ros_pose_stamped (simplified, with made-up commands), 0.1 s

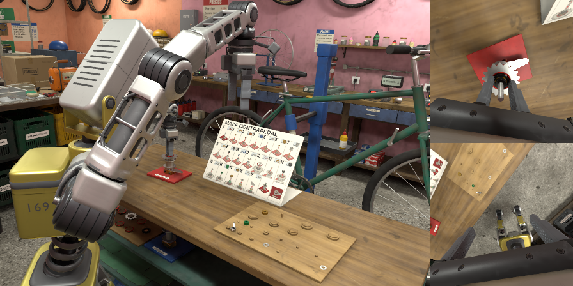R 403 26 497, 0 0 -100, 0 -100 0, 110. L 287 712 119, 0 0 -100, 19 -98 0, 30. Base. Camera 153 -822 661, 21 93 -31, 98 -21 3
right_pose: {position: {x: 0.4034, y: 0.0258, z: 0.4973}, orientation: {x: -1.000, y: 0.000, z: 0.000, w: 0.001}}
right_gripper: {position: 0.1100}
left_pose: {position: {x: 0.2866, y: 0.7123, z: 0.1194}, orientation: {x: -0.995, y: -0.095, z: 0.002, w: 0.000}}
left_gripper: {position: 0.0297}
base: {forward: 0.0000, left: 0.0000, turn_left: 0.000}

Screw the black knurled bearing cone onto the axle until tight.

left_pose: {position: {x: 0.2867, y: 0.7123, z: 0.1194}, orientation: {x: -0.947, y: -0.321, z: 0.002, w: 0.000}}
left_gripper: {position: 0.0291}
